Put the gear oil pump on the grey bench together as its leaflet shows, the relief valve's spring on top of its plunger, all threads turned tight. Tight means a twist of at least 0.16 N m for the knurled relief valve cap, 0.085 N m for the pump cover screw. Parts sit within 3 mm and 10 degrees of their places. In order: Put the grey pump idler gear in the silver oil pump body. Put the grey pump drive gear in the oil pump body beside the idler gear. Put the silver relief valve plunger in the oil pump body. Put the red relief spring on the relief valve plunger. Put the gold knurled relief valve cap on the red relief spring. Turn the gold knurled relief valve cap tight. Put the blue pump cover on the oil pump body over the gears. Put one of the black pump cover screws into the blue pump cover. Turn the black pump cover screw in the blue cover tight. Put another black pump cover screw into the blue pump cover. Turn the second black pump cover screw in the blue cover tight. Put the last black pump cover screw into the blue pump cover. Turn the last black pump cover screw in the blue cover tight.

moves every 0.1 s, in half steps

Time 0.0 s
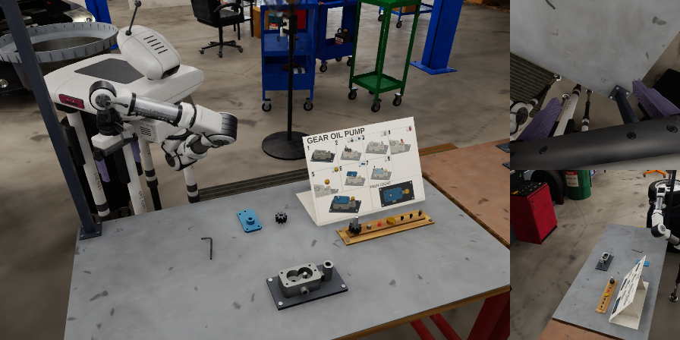C534 R398656487500600500448500415110e472641519

hold
R500498500
R500490500e500490500
R500480500e500480500
R500470500e500468500
R500462500e500462500
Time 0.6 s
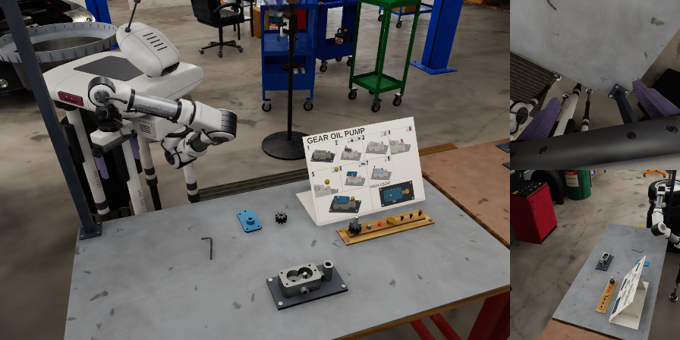C534 R398652487500600500448500415110e471637519

R500452500e498454501
R500444500e496450501
R500446500e496450501
R500452500e498454501
R500460500e502458499
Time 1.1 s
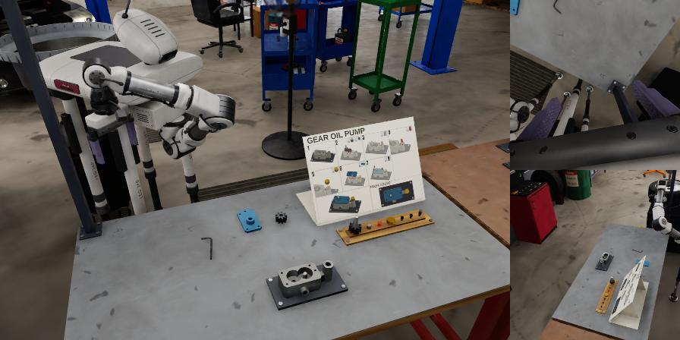C534 R398640487500600500448500415110e471626519

R500456500e500456500
R500456500e500456500
R500456500e500458500
R500460500e502458499
R500456500e500456500
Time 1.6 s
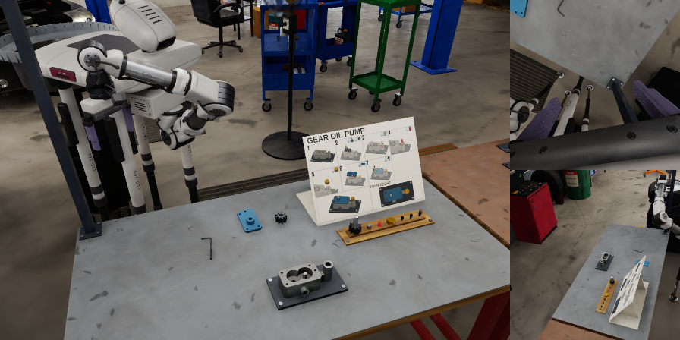C534 R398629487500600500448500415110e471615519

R500456500e500456500
R500458500e500458500
R500458500e500456500
R500458500e500456500
R500454500e500456500
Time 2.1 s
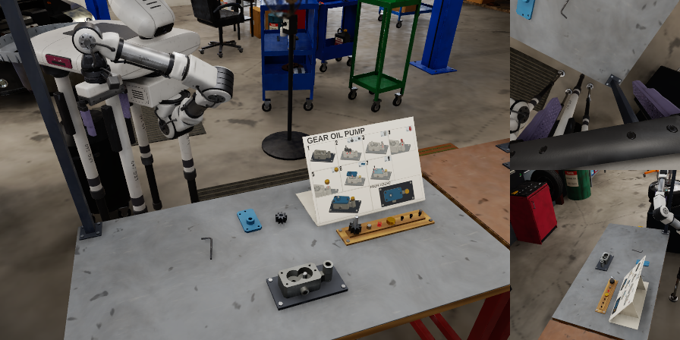C534 R398618487500600500448500415110e471604519

R500458500e500458500
R500456500e500458500
R500458500e500458500
R500456500e500456500
R500458500e500456500
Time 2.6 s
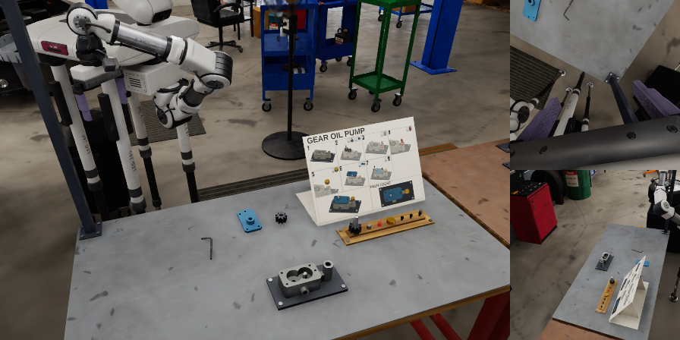C534 R398607487500600500448500415110e471593519

R500458500e500456500
R500458500e500458500
R500460500e502458499
R500460500e502458499
R500466500e504460499
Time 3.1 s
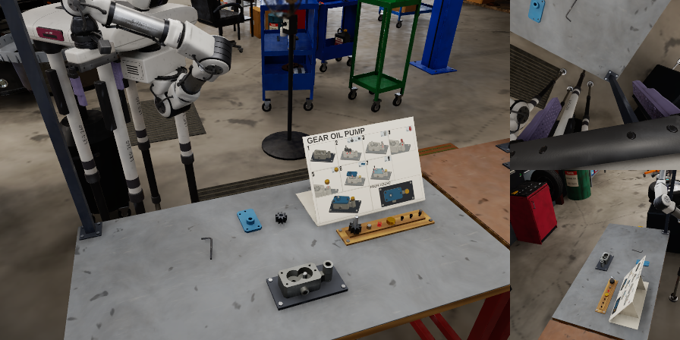C534 R398597487500600500448500415110e471583519

R500474500e504468499
R500484500e504482499
hold
hold
hold
hold
